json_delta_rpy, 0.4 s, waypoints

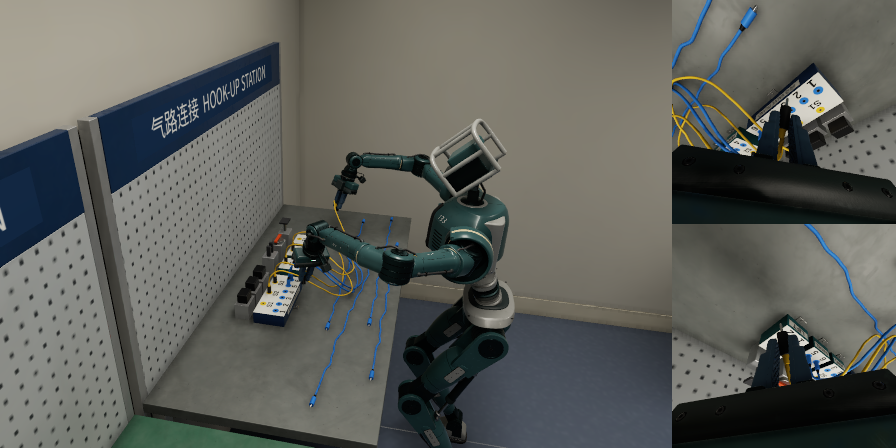R 556 -346 180, 27 21 -94, -84 53 -13, 12. L 550 257 183, 27 -20 -94, 83 54 12, 12. Base. Camera 183 1665 1101, 17 -88 -44, -98 -20 3

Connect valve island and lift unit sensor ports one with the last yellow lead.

{"right": {"position": {"x": 106.3, "y": 73.5, "z": -2.0}, "rotation": {"roll": 18.5, "pitch": -6.7, "yaw": -8.9}, "grip": 0.00}, "left": {"position": {"x": 110.9, "y": -3.6, "z": -5.9}, "rotation": {"roll": -18.6, "pitch": -6.7, "yaw": 8.4}, "grip": 0.00}, "base": {"forward": 0.0, "left": -0.1, "turn_left": 0.0}}
